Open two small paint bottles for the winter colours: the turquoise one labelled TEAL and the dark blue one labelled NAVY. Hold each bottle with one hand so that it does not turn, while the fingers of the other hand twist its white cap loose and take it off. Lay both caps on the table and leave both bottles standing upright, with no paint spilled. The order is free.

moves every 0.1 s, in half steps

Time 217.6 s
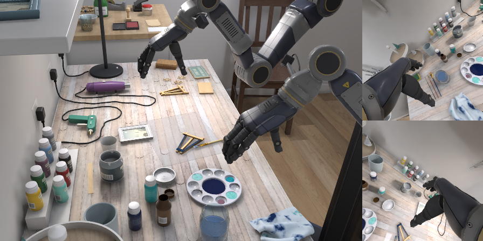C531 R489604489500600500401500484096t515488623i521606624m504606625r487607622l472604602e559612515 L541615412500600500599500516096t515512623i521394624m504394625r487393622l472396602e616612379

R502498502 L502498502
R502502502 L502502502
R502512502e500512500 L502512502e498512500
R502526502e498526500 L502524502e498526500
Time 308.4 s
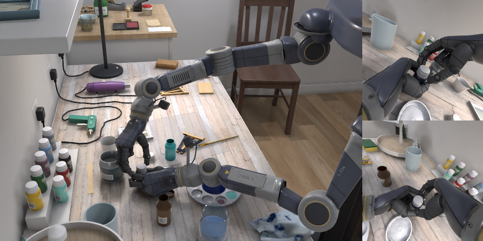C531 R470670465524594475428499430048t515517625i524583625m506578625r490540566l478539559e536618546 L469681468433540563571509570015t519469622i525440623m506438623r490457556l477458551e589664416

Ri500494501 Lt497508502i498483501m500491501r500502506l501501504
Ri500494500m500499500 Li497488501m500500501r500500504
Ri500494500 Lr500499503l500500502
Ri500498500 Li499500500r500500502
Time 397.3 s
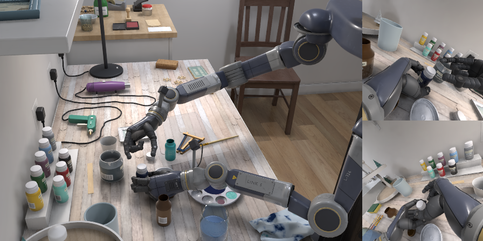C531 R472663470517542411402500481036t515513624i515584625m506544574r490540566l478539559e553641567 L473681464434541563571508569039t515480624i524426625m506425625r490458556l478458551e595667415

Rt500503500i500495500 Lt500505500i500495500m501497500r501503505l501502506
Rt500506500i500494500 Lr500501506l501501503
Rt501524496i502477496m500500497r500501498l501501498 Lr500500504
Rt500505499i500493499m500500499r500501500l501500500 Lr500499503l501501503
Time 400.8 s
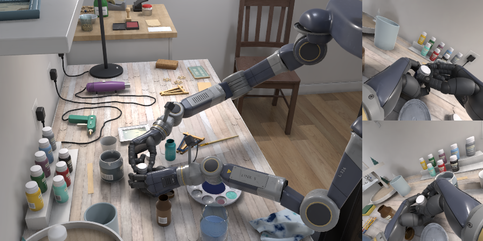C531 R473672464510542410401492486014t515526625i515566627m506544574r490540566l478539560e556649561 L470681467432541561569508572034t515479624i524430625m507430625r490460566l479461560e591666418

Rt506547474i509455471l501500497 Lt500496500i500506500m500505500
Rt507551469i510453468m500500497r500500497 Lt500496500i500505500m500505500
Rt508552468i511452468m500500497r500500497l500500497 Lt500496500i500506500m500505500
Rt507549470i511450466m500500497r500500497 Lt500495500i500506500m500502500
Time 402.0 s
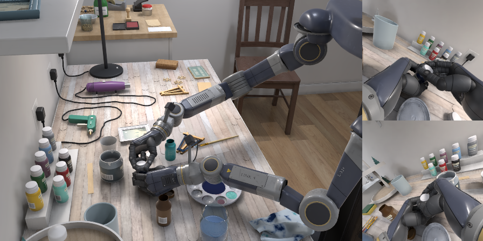C531 R474671463511542410401492485000t520539621i517561623m506546562r490541557l478541551e556649561 L470681468433542561570509571005t517465622i521444623m507445623r490458561l479460556e591665418

Li498522490r500499498l500500498
hold
Rt500538476r499502499 Lr500500498l500499498
R497500508500498500500 L501498490502500500500
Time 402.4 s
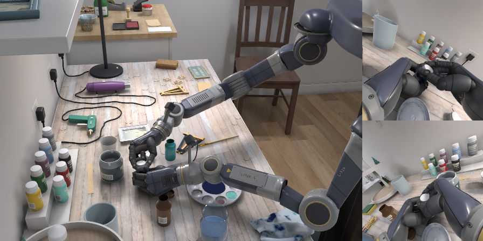C531 R474671463511542410401492485000t520539621i517561623m506546562r490542556l478541551e556649561 L470681469433542561570509571005t517465622i521444623m507445623r490456559l479460553e591665418

R497500508500492500500 L501498490502506500500
R495500508500488502500 L501496490502510500500l500499498
R495498508502486502500 L501496490502512498500
R497498510502490502500 L503496490502510498500t504457473r500501499
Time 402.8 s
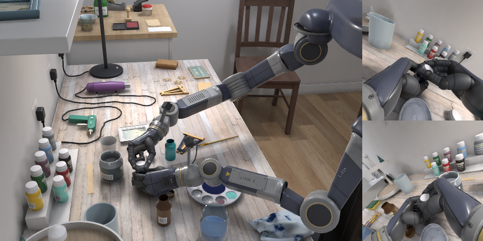C531 R474672463518542411403492476000t520539621i516561623m506546562r490543556l478541551e555649558 L470682469438542566575507566005t518465622i521444623m507445623r490456557l478459551e590664415

R499498510500496502500
hold
Rt498537476i510454468
hold
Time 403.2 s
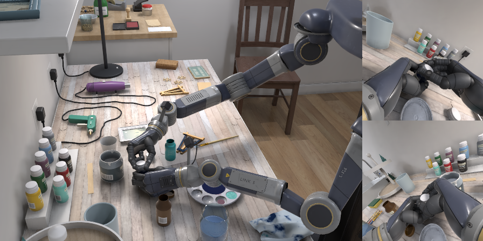C531 R474671463520541411404491474000t521539621i516561623m507546562r490543556l478541551e555649557 L470681469439542567576507565005t518465622i521444623m507446623r490456556l478459551e590664414

R497500508502496500500 L501496490500504500500
R497500508502490502500 L503496490502510500500t502457472i498521490r500501499
R499500508500488502500 L503496492502514500500
R499500510500488502500 L503496492502514498500
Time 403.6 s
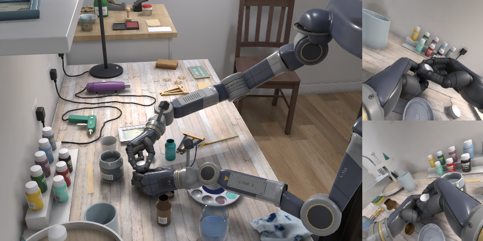C531 R474671463525541413406490468000t521539621i516561623m507545561r490543556l478541551e553648555 L470682469444542571580507559004t518464622i523444623m507446622r490456555l478459551e589662411

R499500510500490502500t496537477 L505494492502512500500
R499500510 Lt500457473i497520491
hold
R497500510502498500500 L503494490502502500500
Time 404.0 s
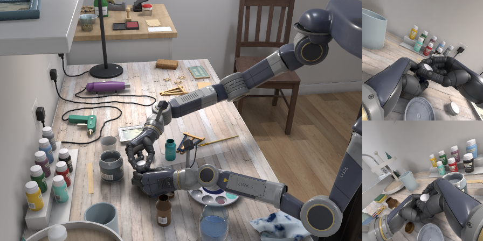C531 R474671463528541413407490465000t521539621i516561623m507545560r490543556l478541551e552647554 L471681469447542573582506556004t518464622i521444623m507447622r490456555l478459551e588661408

R497500510 L501496490t500458473i498522490
hold
R499498512500498502500 L503494490
R501494512500494502500 L507490489502504500500
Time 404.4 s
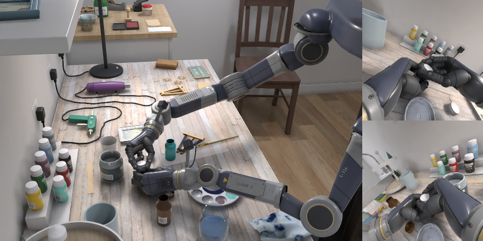C531 R474671463529541414407490464000t521539621i516561623m507545560r490543556l478541551e552647554 L471681469447543573582506556003t518464622i522444623m507447622r490456555l478459550e588660408

R503490512500490502500 L509486489502508500500t499458473i497520490m498515490
R501490512500490502500t494537476i509454467 L507486487504508500500
R501492514502490500500 L507486487504508500500
R498492516502490500500 L509486487502508500500i496517492
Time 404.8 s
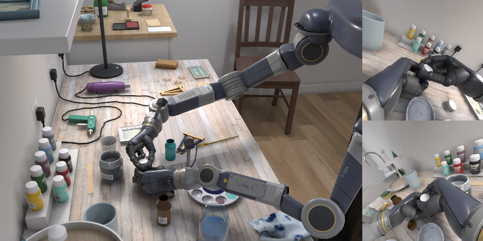C531 R476669463535541416410489457000t521539622i517560622m507545559r490543556l478541551e551645553 L472679469451543576585505552003t517464622i524445622m506447622r490456555l478459550e587657403

R498492516500492502500 L509488487502506500500
Li495515494
Rt495539475i508457470 L503492486i493511496
R492500515 Lt499458474i494513495
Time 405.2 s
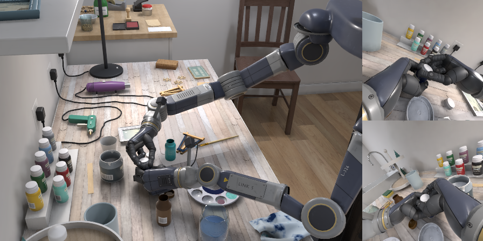C531 R477668463537541417412488455000t520539622i517559622m507545559r490543556l478541551e550645552 L473679470453543577586505550003t517464621i523444623m506447622r490456555l478459550e586655401

Li496519491
R494498516502498500500 L504494484504502500500i496521490
R494494518502494502500 L503490486504506500500
R494492520500490502500 L503486486504508500500i498522489
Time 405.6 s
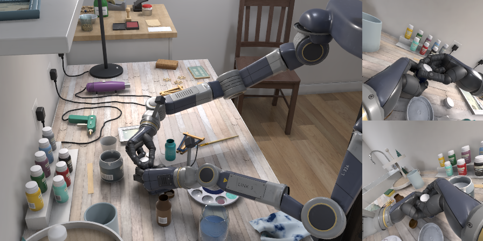C531 R477668464540541418413488452000t520539622i517559622m507545559r490543556l478541551e549644552 L473678470455543578588505548003t517464621i523445623m506447622r490456555l478459550e585654400

R494490521500488502500t494538475i508456469m500500503 L505484486504508500500t498459474i497519491
R494490521502488504500 L505484486504508500500
R492488521502488504500 L505482486504508500500
R492490519500490502500 L506484484504506500500t505458473i497521490m498516489
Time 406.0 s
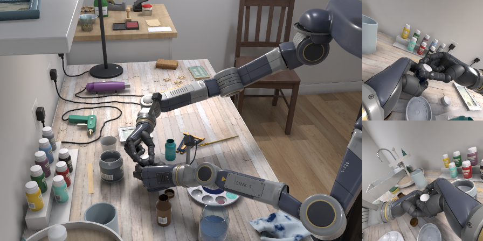C531 R477665464547542422418487444000t521539622i517559623m507545559r490543556l478541551e546640549 L474675470459543580590504544002t518463621i522444623m506447622r490456555l478459550e582649396

Rt502539473i508457471
hold
hold
L504494484502502502500m498514491
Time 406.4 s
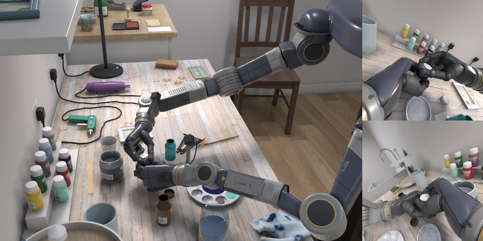C531 R477665464547541422419486443000t526541621i517560623m507546559r490543556l478541551e545639547 L474675470460543581590503543001t522463621i523444623m507449621r490456554l478459550e582648395

hold
Rt496536475i509457470
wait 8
Rt495536475i509456469
hold
Lt499459474m499513491
hold
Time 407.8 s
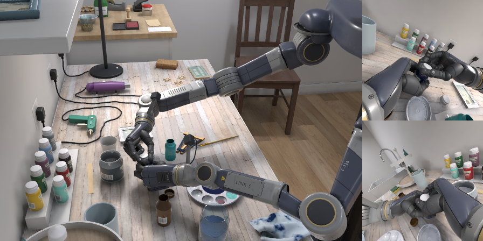C531 R477665464548541422419486443000t526541621i517560623m507546560r490543556l478541551e545639547 L474675470460543581590504542001t522463621i523444623m506449621r490456554l478459550e581647394

hold
hold
Rt494536475
R496502518500500500500
R498502520496498504500 L502496482501502506500
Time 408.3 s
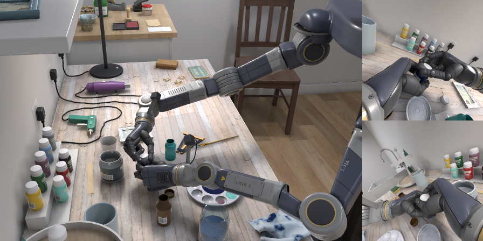C531 R477665465548541422419486443000t526541621i517560623m507546560r490543556l478541551e545639547 L475675470460543581590504542001t522463621i523444623m504449621r490456554l478459550e581647394

R498504520491496505500 L502496482499504508500
R498506520490494503500 L500494482499504510500
R498506522492494503500t493535475 L500492482501504510500
R500506522492494503500 L502492482501504508500t502459473m500514490
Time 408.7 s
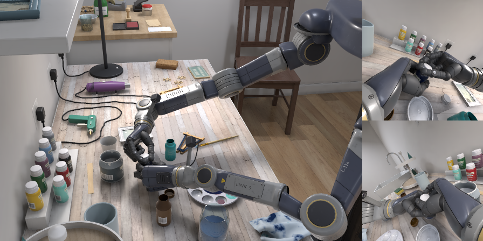C531 R477665465550537421422478441000t526542620i517560623m507545559r490543556l478541551e544638543 L474676471461543581591509539001t522463621i523444623m504449622r490456554l478459550e582649395

R502506520494496503500t498536475i509457471 L502492482501504506500
R502504520
R502504520500498498500t498537474i510455470 L502488482504500504500
hold
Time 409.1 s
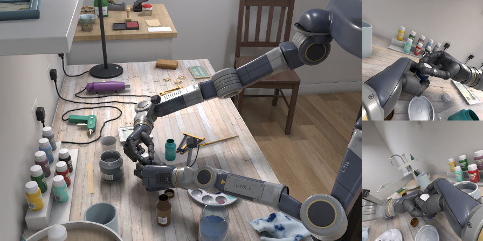C531 R478665465551535421424475440000t529544620i517560623m507546560r490543556l478541551e543636539 L475676471461544581592511538001t523463621i523444623m506450621r490456554l478459550e582649395

R500504518 L500490480
hold
R500504516504506496500 L502490480506498503500
R501502512509514495500i510454468e517526552 L502490480506494501500
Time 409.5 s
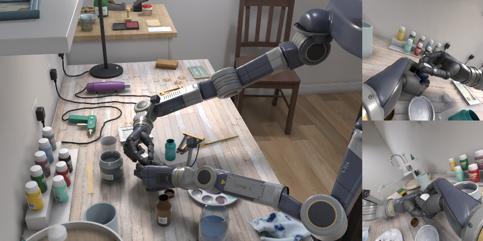C531 R478665465551535421424476440000t529546619i516560623m507546560r490543556l478541551e543637540 L475676470461544581592511538001t523463621i523444623m506450621r490456554l478459550e583649395

R501502510511518493500 L502490482506490499500
R499500506513520491500 L500490482506488497500
R500500502513520491500 L500492484506488497500e506506501
R500500500513520491500 L498492484506488497500e504504502
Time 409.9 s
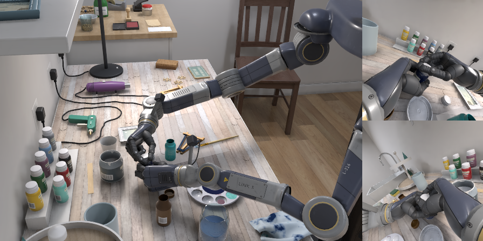C531 R478665464543539419417483447000t529546619i517559623m507547561r490543556l478541551e548642551 L475675470457543579590508544000t523462621i523444623m506450621r490456555l478459551e584651396

R500500502511518493500t496520489i504472487m500499501 L497494486506490497500e506506505
Rt500502499i500497499m500499500 L499494488
R501502506t500499500i499502500
Rt500499500i499503500
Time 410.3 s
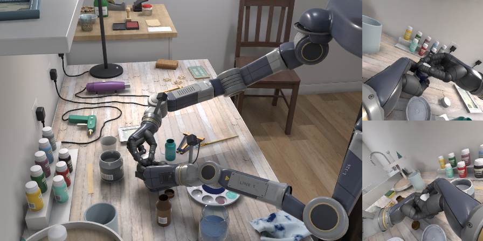C531 R478664463538542417412488454000t529543619i517561624m507547562r490543556l478541551e549643554 L475675469455542579588505548000t523462621i523444623m506449621r490456555l478459551e585652397

Rt500498500i500503500m500500499
Rt497488502i500506500m500499501r500499502l500499501
Rt491474504i499516500m500498507r500498504l500499503
Rt489476504i498518500m500497509r501497505
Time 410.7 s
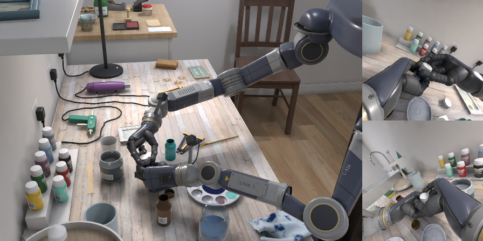C531 R478665463538542417412488454011t526532622i517570625m507545564r490542558l478541552e549643555 L474675469454542578587505548000t523462620i523444623m506449621r490456555l478459551e585652397

Rt490485503i497518500m500500506r500499506l501499505
Ri497516500m499499505
Rt496498501i498506500m499499504r500501503l500500503 Lt500461475
Rt496499500i500494500r500500502l500500502
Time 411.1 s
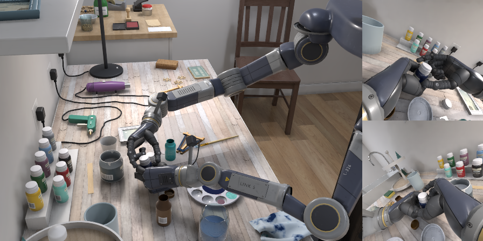C531 R477665464537542417412489455034t518517624i514588625m506544572r490541563l479540557e550643555 L474675468454542578587504549000t524462620i523444623m506449621r490456555l478459551e585652397

Rt496499500i501489501r500500502l500500502
Rt495499500
Ri501495500r500499501
Rt495499500i500496500
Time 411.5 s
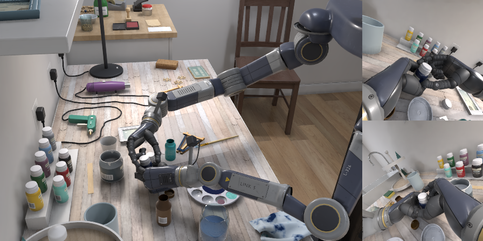C531 R477665464537542417411489455030t517516625i515580626m506543574r490540566l478540559e550643555 L474675468454541578587505549000t524462620i523444623m506449621r490456555l478459551e586653397

Rt495499499i500496499l501499501
Ri500496500
R502494502t495499499i500495500
R501480506
R499468508504502500500
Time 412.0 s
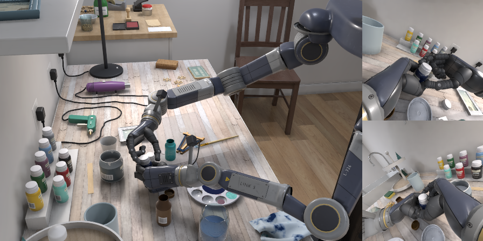C531 R477662465537542417411489455029t512516624i515576626m506543574r490540566l479539560e549642556 L474674468454541579587505549000t524462620i523444623m506449621r490456555l478459551e586653397

R499462508514506503500t501500501i500499500
R499464508522510504500t503501501 L502500500498498500500
R497470506526512505500i500501500e482448536 L500500502498492500500
R496474504528514505500i500502500 L500500502500488502500
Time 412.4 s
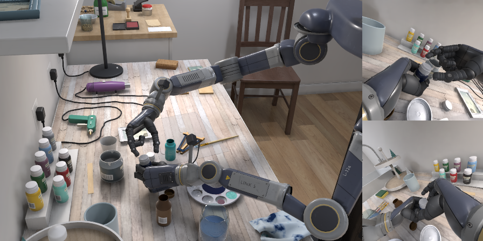C531 R476656466529557423408493460028t514516625i515576626m506543574r490540566l479539560e547635563 L474675468451542576585505552000t524462620i523444623m506449621r490456555l478459551e586654398

R496476502530514505500t501500500 L500502502500486502500
R494478501530514505500 L498502500500486502500
R492480501530514505500 L498502500500486502500
R488484501530514505500 L498502500498486502500
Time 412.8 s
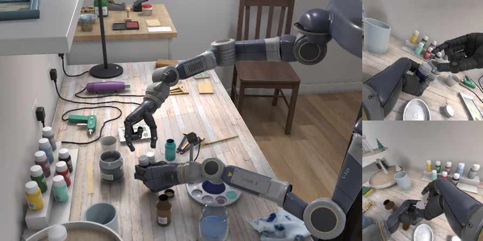C531 R473652467519574435405498469029t515516625i515577626m506543574r490540566l479539560e542619567 L473675468443542571579507561000t524462620i523444623m506449621r490456555l478459551e589660406

R486486499530514503500 L500500500498486502500
R488488499524512502500e482438478 L500500500500488502500
Re491468487
hold
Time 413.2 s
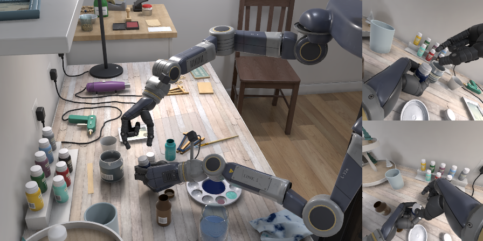C531 R471651467514582444403500476029t515516625i515577626m506543574r490540566l479539560e539606564 L472676468438541567575508566000t524462620i523444623m506449621r490456555l478459551e590663411

Lt499461476
hold
Rt503501500i500503500m500500501
Rt527515498i501520498m500502515r500500502l500500501
Rt549537487i504542490m498524543r499507531l500499511
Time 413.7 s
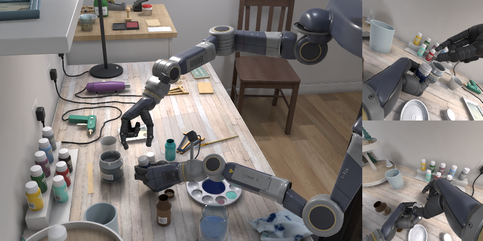C531 R471651467514582444403500476028t531523625i516589625m506543584r490540568l479539561e539606564 L472676468438541567575508566000t523462620i523444623m506449621r490456555l478459551e590663411

Rt549557470i508552480m498575546r494546554l493518538
Rt523566457i509544475m499605512r494591537l485559539
Rt494555460i508524482m501584484r494593502l481578516
Rt484532476r495559478l486561492 Lm498514489
